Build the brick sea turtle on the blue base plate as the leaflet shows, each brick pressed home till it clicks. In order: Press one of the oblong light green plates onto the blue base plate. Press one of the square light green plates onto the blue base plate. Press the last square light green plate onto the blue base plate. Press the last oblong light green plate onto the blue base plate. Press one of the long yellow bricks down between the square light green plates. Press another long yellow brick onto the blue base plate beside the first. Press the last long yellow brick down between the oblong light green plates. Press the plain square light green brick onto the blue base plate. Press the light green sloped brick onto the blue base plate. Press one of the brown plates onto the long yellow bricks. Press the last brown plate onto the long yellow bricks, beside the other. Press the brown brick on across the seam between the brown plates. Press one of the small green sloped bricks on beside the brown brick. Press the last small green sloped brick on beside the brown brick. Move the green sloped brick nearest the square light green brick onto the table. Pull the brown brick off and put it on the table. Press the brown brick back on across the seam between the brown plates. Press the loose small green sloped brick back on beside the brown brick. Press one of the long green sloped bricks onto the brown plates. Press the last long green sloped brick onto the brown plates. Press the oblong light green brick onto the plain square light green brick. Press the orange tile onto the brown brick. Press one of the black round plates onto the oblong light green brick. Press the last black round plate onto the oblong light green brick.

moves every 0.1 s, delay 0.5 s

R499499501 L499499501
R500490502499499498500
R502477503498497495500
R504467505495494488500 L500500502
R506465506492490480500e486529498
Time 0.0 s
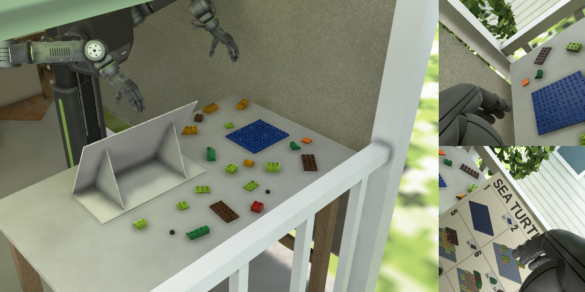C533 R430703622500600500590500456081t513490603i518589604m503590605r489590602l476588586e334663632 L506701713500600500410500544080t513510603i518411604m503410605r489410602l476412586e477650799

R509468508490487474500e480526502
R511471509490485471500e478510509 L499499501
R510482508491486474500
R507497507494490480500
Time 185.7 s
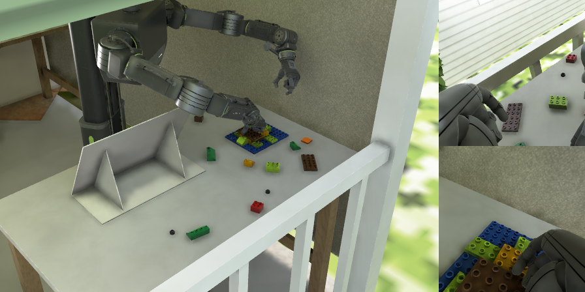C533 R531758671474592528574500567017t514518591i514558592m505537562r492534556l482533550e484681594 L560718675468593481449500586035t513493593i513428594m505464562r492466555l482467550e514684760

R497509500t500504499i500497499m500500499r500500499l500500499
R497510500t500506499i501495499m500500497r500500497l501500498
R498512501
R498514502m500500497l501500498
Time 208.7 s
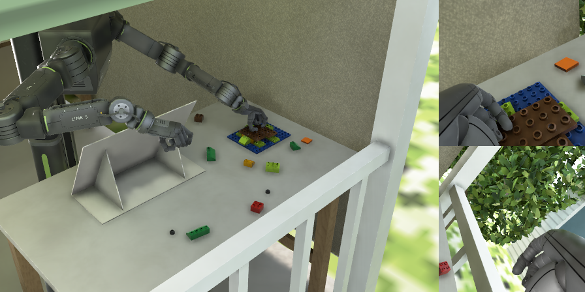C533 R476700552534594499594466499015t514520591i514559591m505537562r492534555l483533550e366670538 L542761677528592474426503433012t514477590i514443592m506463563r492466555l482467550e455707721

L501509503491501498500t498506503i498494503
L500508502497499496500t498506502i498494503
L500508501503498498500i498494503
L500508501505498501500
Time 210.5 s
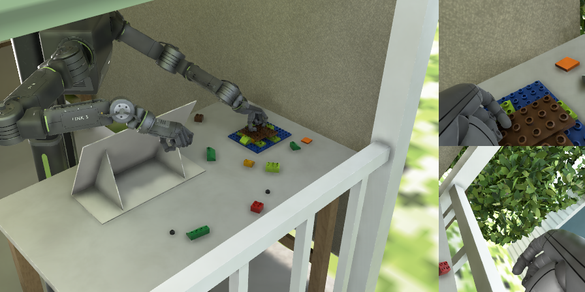C533 R477700552534594499594466499015t514520591i514559591m505537562r492534555l483533550e366670538 L542760677525593472426500433021t513484590i513436593m506463563r492466555l482467550e455707722

L499503502
L499504501
L499505501i500501500
L499506501
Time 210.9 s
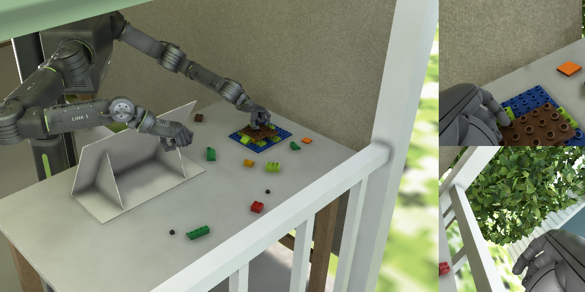C533 R477700552534594499594466499015t514520591i514559591m505537562r492534555l483533550e366670538 L545759678525593472426499432018t513481591i513438592m506463563r492466555l482467550e456705720

L499507500t500501500
L498509500t500498499i500503500m500500498r500500499l500500499
L498511500t500497499i500504500m500500497r500500497l500500498
L498513500i500503501
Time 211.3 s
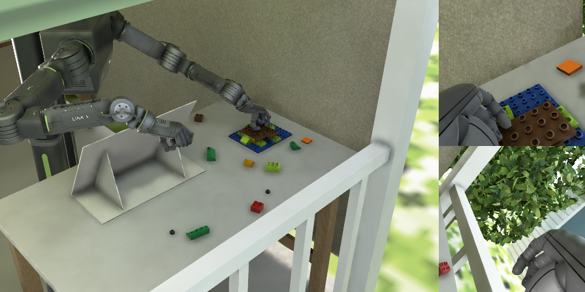C533 R476700552534594499594466499015t514520591i514559591m505537562r492534555l483533550e366670538 L545760678525593472426499432016t514481591i514441591m506463563r492466555l482467550e456705719

L499514500m500500497l500500498
L500516501m500500497r500500498l500500498
L501517501t500497501i500502502r500500498
L501520501t499498501i500501502m500500497r500500498l501499498
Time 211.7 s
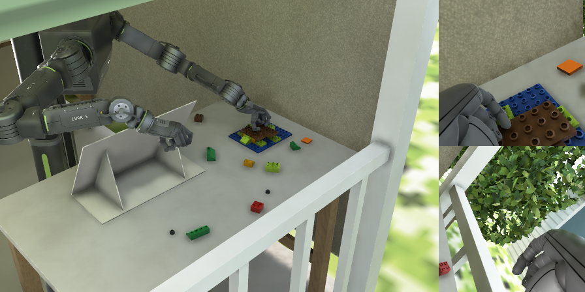C533 R476700552534594499594466499015t514520591i514559591m505537562r492534555l483533550e366670538 L545761678526593472426500432015t514481590i515442589m506463561r492466554l482467549e456705718

L501522501t499499502i500500503r500499498
Lt498501502i499500503l500499499
L502522502t498502502m500500501r499499500
Li499500503r499500501l500500501
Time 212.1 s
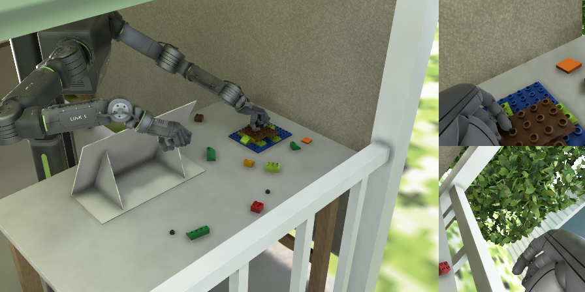C533 R475700552534594499594466499015t514520591i514559591m505537562r492534555l483533550e366670538 L544761678526592472426500432012t515478588i515445588m506463558r492466551l482467547e456706718

Lm500500502r500500502
Lt498500502i499501503
Lt498498502i499502503m500500499r500499500
L501522501502498500500r500499498l500500499
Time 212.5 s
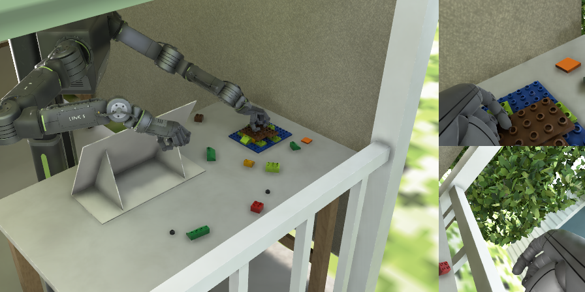C533 R475700552535594499594465499015t514520591i514559591m505537562r492534555l483533550e367670538 L544761678526592472426500433011t516478588i515444588m506463556r492466550l482466545e456706717

L499522502504497497500e497504493
L500522502505497498500m500500499
L501521502504499503500t498501502i500502502l500500499
L503521502499501507500t496502503i500502501
L503521503493503508500t496503503i500501501
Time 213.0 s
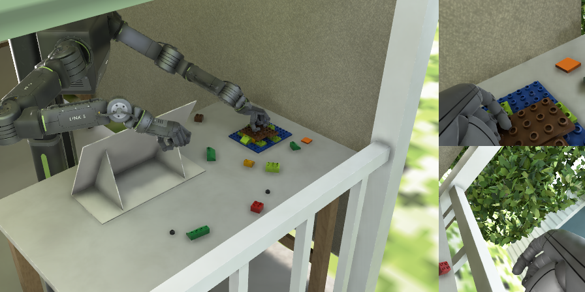C533 R475700552535594499594465499015t514520591i514559591m505537562r492534555l483533550e367670538 L544761678526592472426500433011t516478587i515444588m506463557r492465551l482466546e456706717

L503521503491503503500m500500501r500501501l501500501
L502521502493501498500m500500502r500501502
L501520500499499498500t496500502i499500503
L501520500504498500500t496498502r499500500
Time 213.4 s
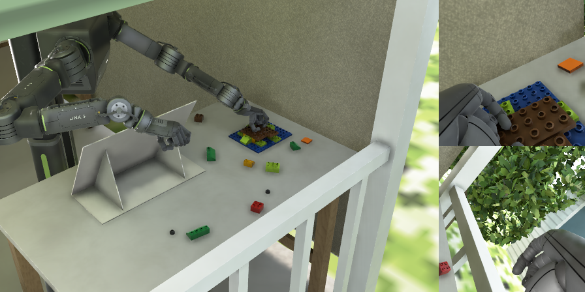C533 R475700552535594499594465499015t514520591i514559591m505537562r492534555l483533550e367670538 L543762678526593474427502432011t518477587i515443589m506463556r492465549l482466545e456705717

L501520499505499502500t496499502m500500499r499499499l500500499
hold
L502520501502499502500t496501503
Lt496502503i500500503
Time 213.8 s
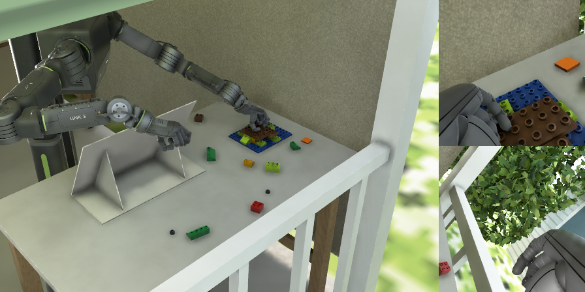C533 R475700552535594499594465499015t514520591i514559591m505537562r492534555l483533550e367670538 L544762678527590467425497434012t518479588i515445588m506463557r492466551l482466546e455706720

Lm500500501r500500501l500500501
hold
L501513501t498501501i499499501
L500503501500500501500t500499500i500499500m500500499r500500499l500500499
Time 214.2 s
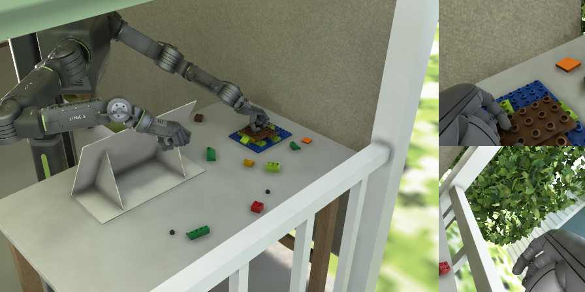C533 R475700552535594499594465499015t514520591i514559591m505537562r492534555l483533550e367670538 L543762678526592470426499433011t518477587i515444588m506463556r491465550l482466545e456706719

L500495501t500501500i500498500m500500499
L500490502t500502500
L501488504501499500500
L502490508t499502501i499498501m500500502r500500502l500500501
L503495508501499500500t497502502i499498502m500500504l501501503
L503501506t497502502i499497502m500500504
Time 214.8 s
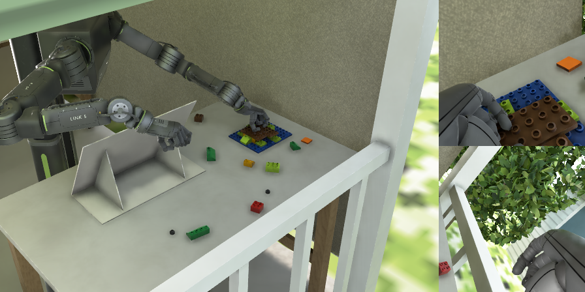C533 R476700552534594499594466499015t514520591i514559591m505537562r492534555l483533550e366670538 L543762678526592470426499433011t518478587i515444588m506463557r491465550l482466546e455706720

L501504502501500501500t497502502i499498502m500500504r500500502l501501503
L499505501
L498504501i500499501r500500502
L498505501r500500502l500500501
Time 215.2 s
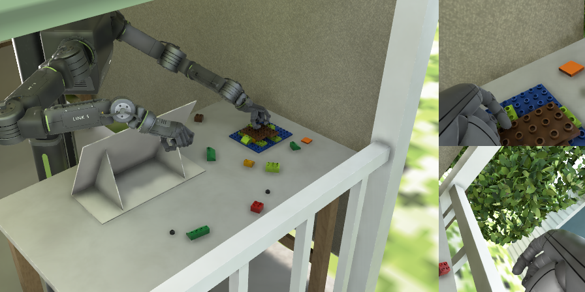C533 R477700552534594499594466499015t514520591i514559591m505537562r492534555l483533550e366670538 L544759679525592471426499432014t518480587i515442589m506463557r491465550l482466545e456706722

L499505501l500500501
L499507501l500500501
L499507501t499500501r500501501
L499509502t498500502
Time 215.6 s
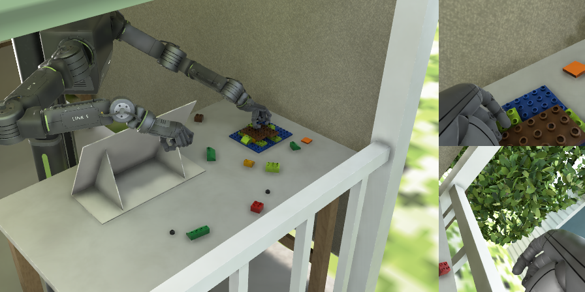C533 R477700552534594499594466499015t514520591i514559591m505537562r492534555l483533550e366670538 L545760680525593472427499432018t514482590i514439591m506463562r491466553l482467549e456705721

L500511502
L500513502t497501503
L500515502
L500517502i499500501
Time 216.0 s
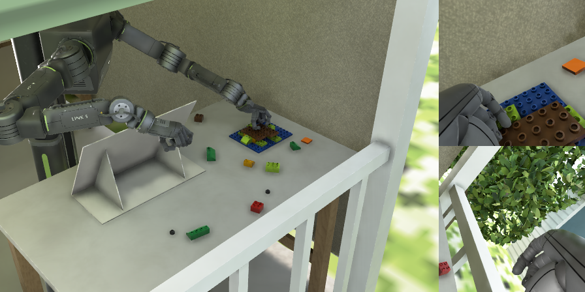C533 R476700552534594499594466499015t514520591i514559591m505537562r492534555l483533550e366670538 L545761680525593472427499432018t515482589i514439592m506463562r491466555l482467550e456705720

L500519502t496502504
L500521502t495502504
L500522502
Lt494502505i498501502
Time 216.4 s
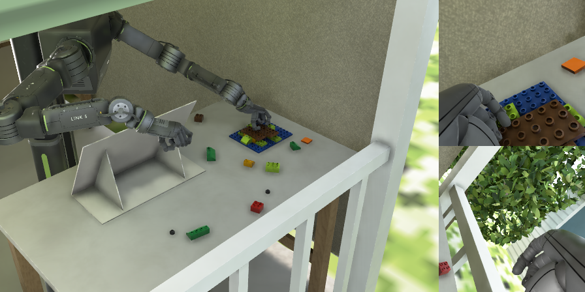C533 R476700552534594499594466499015t514520591i514559591m505537562r492534555l483533550e366670538 L545761680525593472426499432018t515482589i514439591m506463562r492466555l482467550e456705719

Lt494503505i498499502
Lt497499502i499502501
Lt498496501i500504500m500500498r500500498l500499498
Lt498494501i500506500m500500497l501500498
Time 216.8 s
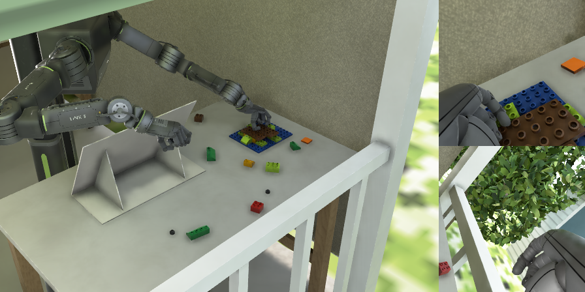C533 R475700552534594499594466499015t514520591i514559591m505537562r492534555l483533550e366670538 L545762680525592471426499433018t516481588i514439590m506463562r492466555l482467550e456705719

L500521502502498498500i500506500r500500497l501500498
L499521501504497496500m500500497l501500498
L499521501505497498500r500500498
L500521501505499503500
L501521502500501507500t497497502m500500497r500500498l500500498e503496490
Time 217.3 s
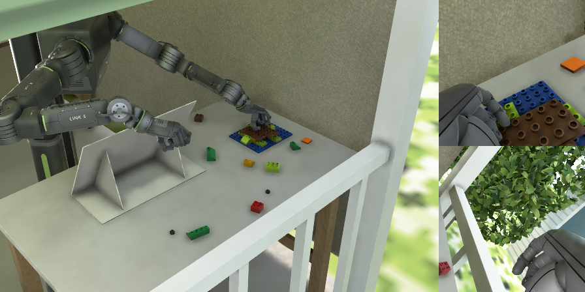C533 R475700552534594499594466499015t514520591i514559591m505537562r492534555l483533550e366670538 L545762680525592471426498433017t517481588i514439589m506463561r492466554l482467549e456706719

L501521503493503507500
L501520504491502503500
L500520504493500498500t497496502m500500498r500499498l500499498
L499520502498498497500
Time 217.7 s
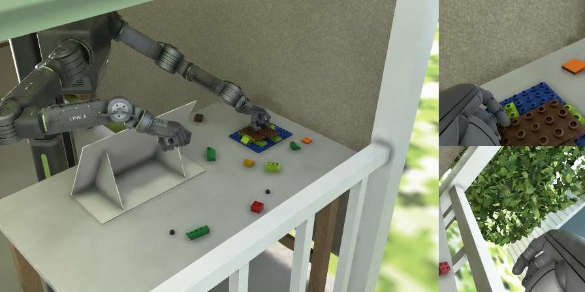C533 R475700552534594499594466499015t514520591i514559591m505537562r492534555l483533550e366670538 L545762680527593474427502432016t518479587i515439590m506463558r492467552l483467547e456706718

L498520501504498499500
L499519501505498501500t497497502i500503503m500499499r500499498l500499499
L499520501504498502500
Lt496499502i499503502
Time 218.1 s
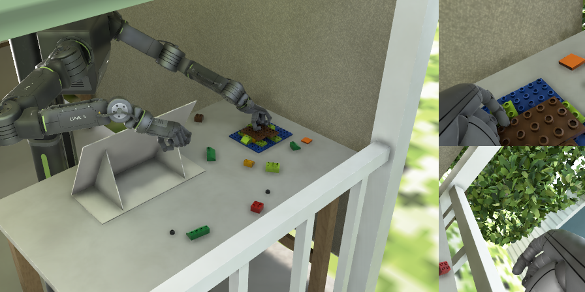C533 R475700552534594499594466499015t514520591i514559591m505537562r492534555l483533550e366670538 L545762680522592467425494434015t517480587i515440587m506463555r492467550l482467545e456705721

Lt496501503i499501502r500499500
Lm500501502r500499501l500500501
L500520502i499501502m500501503r500500501
L500512502t496503503i498500502m500501503r500500502l501501502
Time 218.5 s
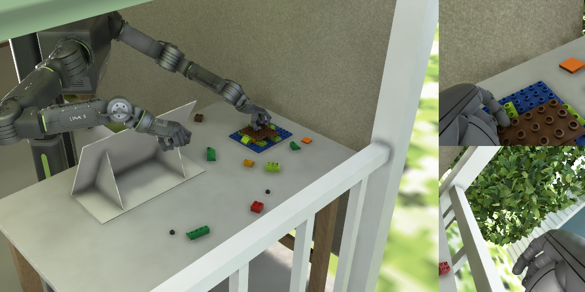C533 R475700552534594499594466499015t514520591i514559591m505537562r492534555l483533550e366670538 L545762680525592469426498433014t518479587i515440588m506463553r492465548l482466543e456705720

L500503502500500501500t496504503i498499503m500500505r500501504l501502503
L499495502t496506503i498497503m500500505r500502504l500501505
L499490502m500500505r500501505l500501504
L500489500501499499500t496505502i499496502m500500504r500501504l500500503
L502490499502499499500t498503501r500500502
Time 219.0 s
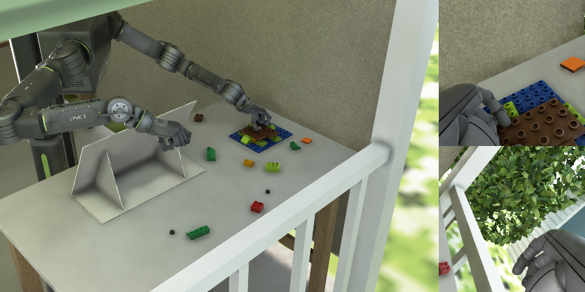C533 R475700552534594499594466499015t514520591i514559591m505537562r492534555l483533550e366670538 L545762680525592470426498433014t518478587i515440589m506463555r492464548l482465544e456705720

L502496498502499499500t500501500r500500501l500500501
L502501499i500500499
L501503500
L500504501i500501500
